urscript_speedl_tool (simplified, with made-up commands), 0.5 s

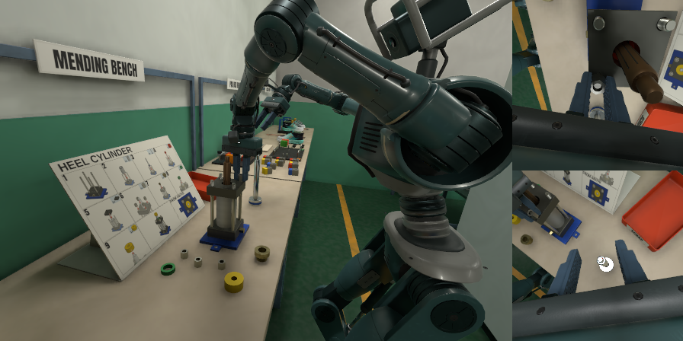R 21 114 930, -55 77 -33, -52 0 86, 46. L -33 240 705, 0 100 0, -90 0 44, 17. Base. Camera 430, 2 30 95, 100 -5 0

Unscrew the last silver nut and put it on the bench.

right: speedl(in_tool([0.000, 0.000, 0.000, 0.00, 0.00, 0.00]), a=5)
right: rq_move(149)
left: speedl(in_tool([-0.002, 0.000, -0.002, 0.00, 0.00, 1.15]), a=5)
left: rq_move(192)
set_base([0.000, 0.000, 0.000])
